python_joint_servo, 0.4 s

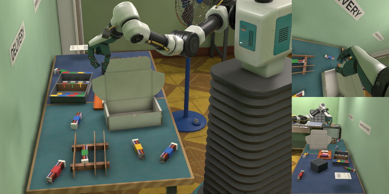R joints 80 -18 43 -45 -107 57, 660 -153 301, -6 -6 -100, 50 -87 2, 17, tips 15 31 125, 23 63 125, 6 62 126, -10 40 66, -21 39 59. Torso joints 299. Base. Camera 1307 1083 881, -50 -74 -46, -82 57 -1
arm.servo_j([1.389, -0.308, 0.758, -0.788, -1.872, 0.993])
arm.gripper.move(0.017)
arm.move_thumb(0.015, 0.031, 0.125)
arm.move_index(0.023, 0.063, 0.125)
arm.move_middle(0.006, 0.062, 0.126)
arm.move_ring(-0.010, 0.040, 0.066)
arm.move_little(-0.021, 0.039, 0.059)
torso.move(0.299)
base.move(0.000, 0.000, 0.000)

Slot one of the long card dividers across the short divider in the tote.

arm.servo_j([1.389, -0.304, 0.758, -0.784, -1.870, 0.992])
arm.move_middle(0.006, 0.062, 0.125)
base.move(-0.011, 0.060, 0.050)
